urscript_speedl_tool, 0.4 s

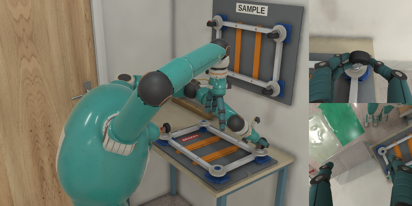R 198 499 1088, 0 100 0, -11 0 99, 126, tips 0 -75 146, 12 74 147, -12 74 147. L 470 787 1411, 63 65 42, 54 2 -84, 40, tips 0 28 144, 12 -31 147, -12 -27 146. Base. Camera 1691, -1 38 93, 100 3 0

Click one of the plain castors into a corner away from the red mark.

speedl(in_tool([0.000, 0.000, 0.000, 0.00, 0.00, 0.00]), a=5) # right
rq_move(0) # right
set_thumb([0.000, 0.000, 0.000]) # right
set_index([0.000, 0.000, 0.000]) # right
set_middle([0.000, 0.000, 0.000]) # right
speedl(in_tool([-0.002, 0.000, 0.001, 0.00, 0.00, 0.00]), a=5) # left
rq_move(140) # left
set_thumb([0.000, 0.029, 0.001]) # left
set_index([0.000, -0.028, -0.004]) # left
set_middle([0.000, -0.031, -0.001]) # left
set_base([0.000, 0.000, 0.000])
